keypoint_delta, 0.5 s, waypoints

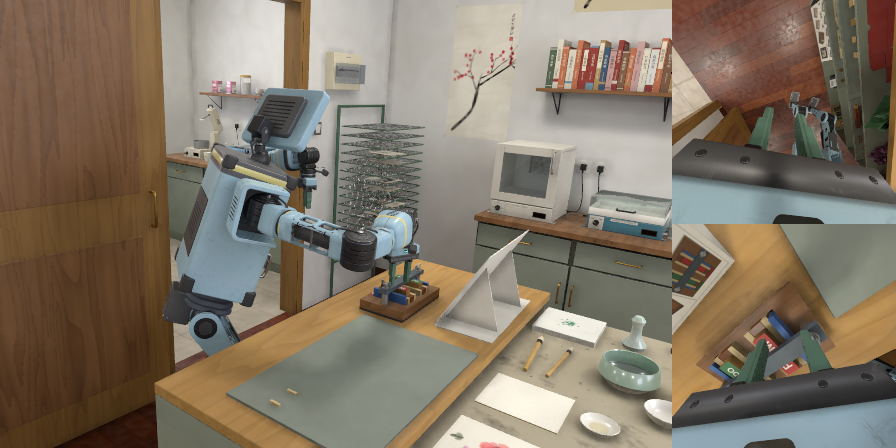R 235 618 1626, -1 100 0, -88 -1 -48, 46. L -101 502 2164, 0 100 0, 33 0 -94, 30. Base. Camera 742, 1 26 97, 100 -4 0

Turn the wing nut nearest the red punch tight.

R461500508493501517505500483 L500500499498499501498499501 B500500500
